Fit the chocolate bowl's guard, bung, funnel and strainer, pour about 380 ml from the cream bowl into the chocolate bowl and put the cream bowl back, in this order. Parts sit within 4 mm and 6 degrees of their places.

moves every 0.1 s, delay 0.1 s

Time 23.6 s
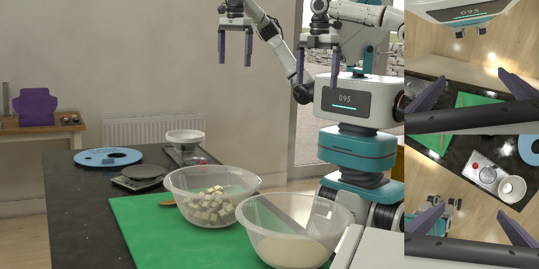C513 R530542723500600500434500575128e568510778 L598554671500600500567500425128e663504638

hold
R500497500 L500497500
R500491500e500491500 L500491500e500491500
R500485500e500484501 L500485500e500483500
R500485500e500483501 L500485500e500483499
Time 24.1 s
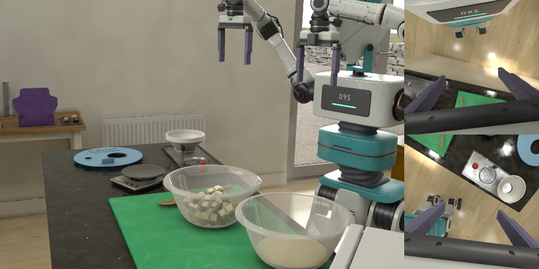C513 R530537723500600500433500575128e568506778 L598549671500600500567500425128e663500638

R500491500e500490501 L500491500e500490499
hold
L500500500
hold
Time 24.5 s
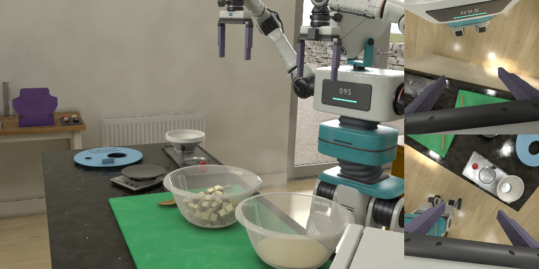C513 R530536723500600500433500575128e568503778 L598548671500600500567500425128e663497638

hold
hold
R505500498 L502502495500499500460
R512500497 L506505489500497500460
R521499493 L511509479501494500460
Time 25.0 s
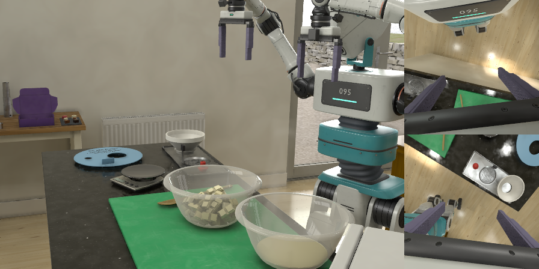C513 R533536723500600500433500575128e569503779 L599549668500600500568500427120e665498636

R530500490e502501506 L516512470501491499460e520503479
R539500488e502501506 L519515462501489499460e525505476
R542500488e503501504 L521517458501488499471e529508474
R540499488e504498502 L523518456501488499500e530510474
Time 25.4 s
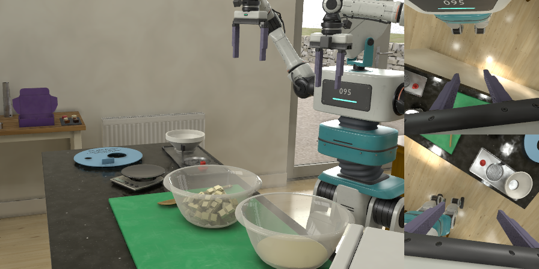C513 R549536718499600500433499575128e571503781 L607555653501600502579501439051e676500625

R534500490e503498500 L523518456501487499500e529512475
R524500493e499500499 L523518456501487499500e528514477
R514500495e497501498 L523519456501488499500e528516479
R506500498 L522518457501488499500e527518479
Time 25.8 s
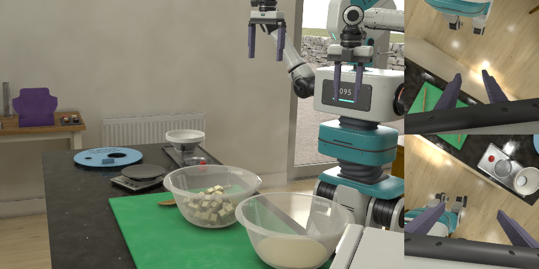C513 R560536715500600500434500575128e571503781 L619565631501600505590501457051e690507614

L523518457501487498500e523525475
R500500500 L523518456500487498500
L522519455500488499500
L522518456501488500500
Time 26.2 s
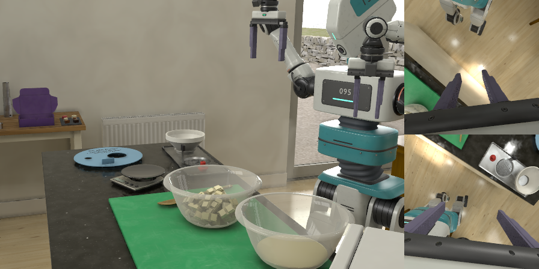C513 R560536715500600500433500575128e571503781 L628572614502600507596500473051e701518605

L522518457501487500500
L522518456501487499500e520527488
L522518456501488499500
L522519456501488499500
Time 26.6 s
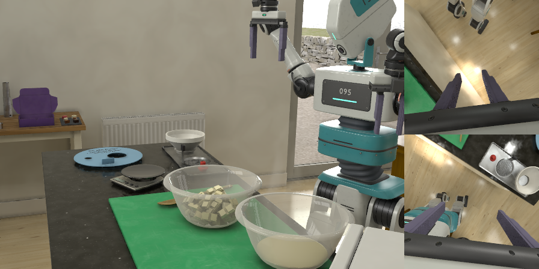C513 R560536715500600500433500575128e571503781 L640581592500599510600501495051e711530599

L522518456500487499500
L522518456500487500500
L522518456501487500500e511514498
L522519456501488500500e507514497
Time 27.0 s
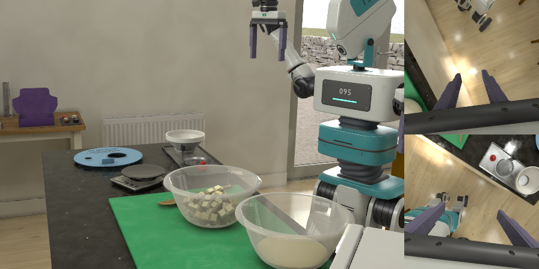C513 R560536715500600500433500575128e571503781 L650590573498599513599500515051e717538598

L521518456500488500500e504516496
L521518456500487500500
L521517457500487500500
L519516461500489500500
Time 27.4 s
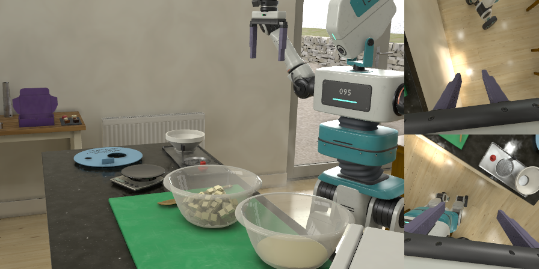C513 R560536715500600500433500575128e571503781 L659597556496599514595500532051e717544596

L515513467500491500500
L510509476500494500500
L506505485500496500500
L502502493499498500500
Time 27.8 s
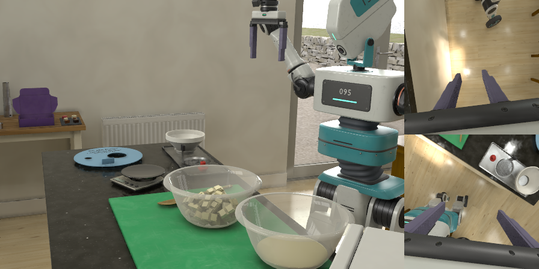C513 R560536715500600500433500575128e571503781 L665601545494599515591499542051e714545594

hold
hold
hold
hold
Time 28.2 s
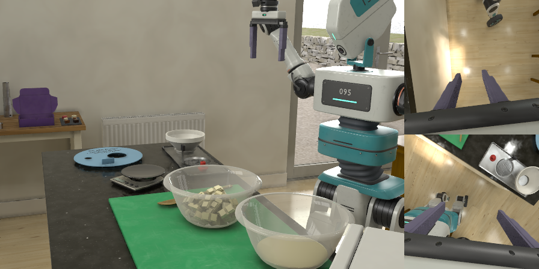C513 R560536715500600500433500575128e571503781 L665601544494599513591500542051e714545594

B500500498
B502500494
B504500488
B505500481
B507500474
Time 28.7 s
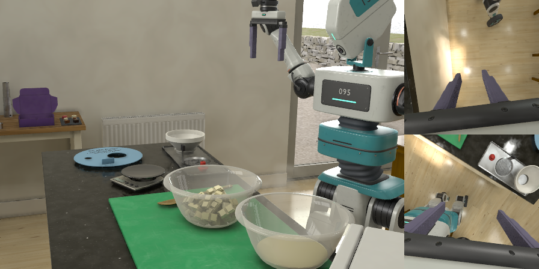C513 R560536717500600500435500576128e572503783 L660601544494599514592500540051e709546591

R500500501 B509500467
L499500500 B510499461
B512499456
B513500451
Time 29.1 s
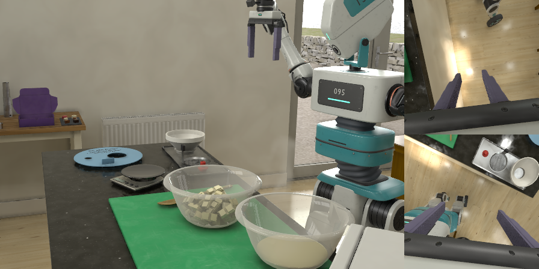C513 R557536725500600500444500583128e577503790 L637602542496599514596500530051e690545584

L499500500 B514500445
R500500500 B516499440
B518499436
B518499432
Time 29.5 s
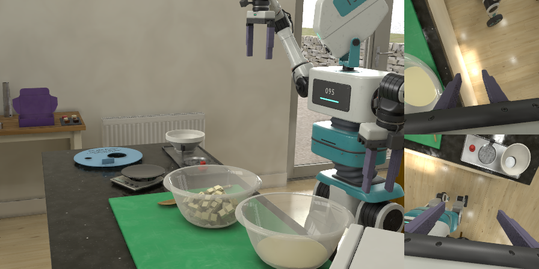C513 R554536740500600500462500592128e586503799 L596601545499599515600500510051e659545576

L499500500 B519498429
B520498426
R500500501 B521499423
B521499420
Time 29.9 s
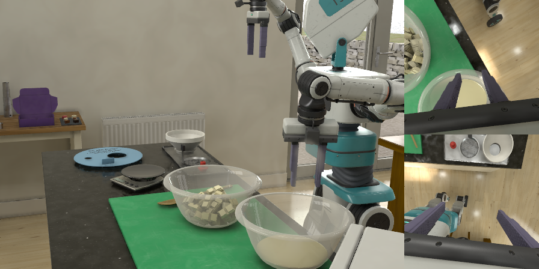C513 R554536759500600500484500599128e599503808 L551601559502599515599500487051e619545574

L500500500 B521498419
B522498418
B522498418
B522498418
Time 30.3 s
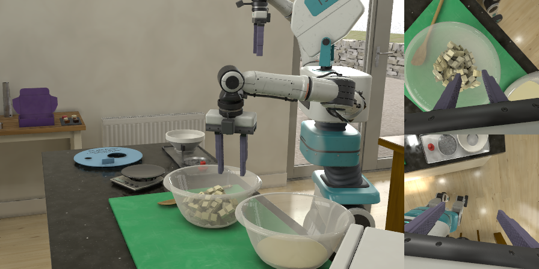C513 R559536776500600500506500600128e616503815 L511601582506599514594500465051e576545583

B522498418
B521499419
B521499421
B520499424
